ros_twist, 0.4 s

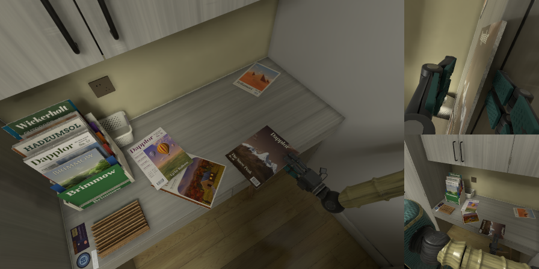R 585 -422 10, 99 15 0, 0 -1 -100, 52. Base. Camera 340 66 909, 52 -20 -83, -46 -89 -7

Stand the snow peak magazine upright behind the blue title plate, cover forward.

twist: {linear: {x: 0.013, y: -0.097, z: 0.000}, angular: {x: 0.01, y: -0.01, z: 0.25}}
gripper: {position: 0.052}
cmd_vel: {linear: {x: 0.000, y: 0.000}, angular: {z: 0.000}}
